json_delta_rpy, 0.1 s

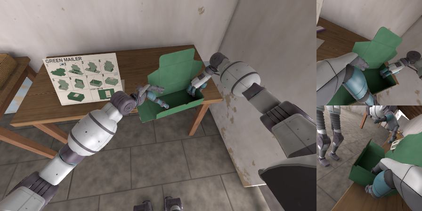R 678 -358 28, 0 -6 -100, -15 99 -5, 3, tips 22 50 152, 30 73 153, 7 75 151. L 576 -105 157, -10 -86 -50, -98 -1 21, 119, tips 21 14 152, 30 -129 154, 6 -130 154. Base. Camera 118 -10 744, 57 -8 -82, -14 -99 0

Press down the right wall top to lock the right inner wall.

{"right": {"position": {"x": -3.6, "y": -1.2, "z": 0.0}, "rotation": {"roll": 0.2, "pitch": 0.0, "yaw": -1.4}, "grip": 0.00}, "left": {"position": {"x": 2.5, "y": -22.4, "z": 3.3}, "rotation": {"roll": 1.6, "pitch": 2.1, "yaw": 1.4}}}
